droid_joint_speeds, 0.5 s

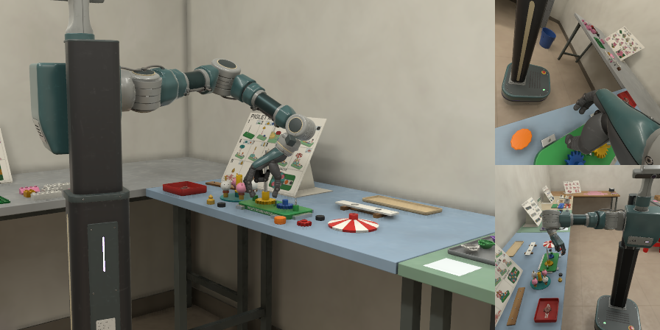R joints 106 60 103 98 68 96 -27, 6 -515 73, 1 0 -100, 59 81 1, 50, tips 15 14 124, 23 80 126, 6 80 125, -10 40 66, -21 39 60. Torso joints 655. Base. Camera -1556 307 424, 89 -44 -15, -44 -90 0

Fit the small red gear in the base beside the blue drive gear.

[-0.08, 0.58, 0.02, -0.73, -0.33, -0.03, -0.30, 0.48, 0.000, 0.000, 0.000, 0.000, 0.000, 0.000, 0.000, 0.000, 0.000, 0.000, 0.000, 0.000, 0.000, 0.000, 0.000, 0.000, 0.000, 0.000, 0.000]
